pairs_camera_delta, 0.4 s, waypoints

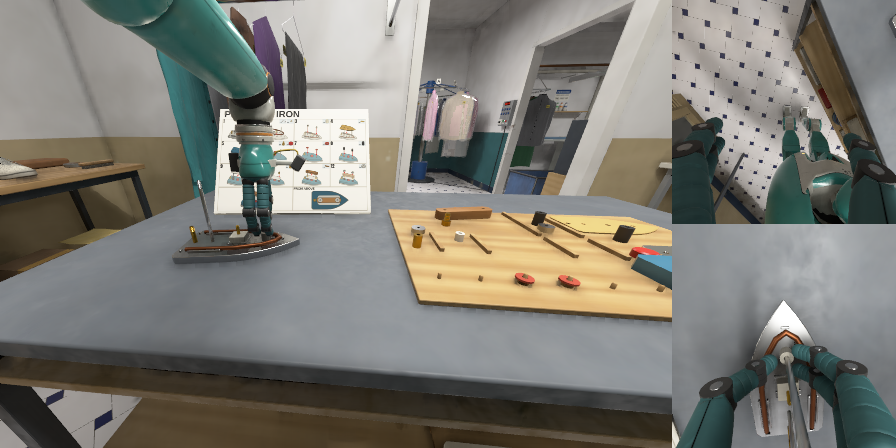R -137 2 430, 0 94 33, 8 33 -94, 15, tips 0 -16 146, 12 16 147, -12 16 146. L -277 -60 -102, 0 92 39, 62 -31 72, 126, tips 0 75 145, 12 -74 147, -12 -74 147. Base. Head -52 23. Camera 213, 0 -92 -39

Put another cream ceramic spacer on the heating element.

R: position x=+0 y=-4 z=-2 grip=+3 thumb thumb_x=+0 thumb_y=-2 thumb_z=+0 index index_x=+0 index_y=+0 index_z=+0 middle middle_x=+0 middle_y=+0 middle_z=+0 | base forward=+0 left=+0 turn_left=+0.0 | head pan=+0.1 tilt=+0.0
